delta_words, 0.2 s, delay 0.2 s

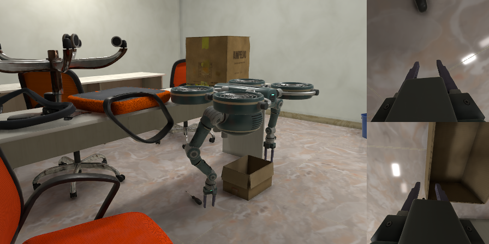R 627 829 2030, 0 100 1, -70 0 72, 40. L 150 988 1663, -4 99 13, 96 0 29, 46. Camera 1075, 0 25 97, 100 1 0

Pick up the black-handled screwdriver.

R down 21 away 1 tipaway 0 close 5 L right 0
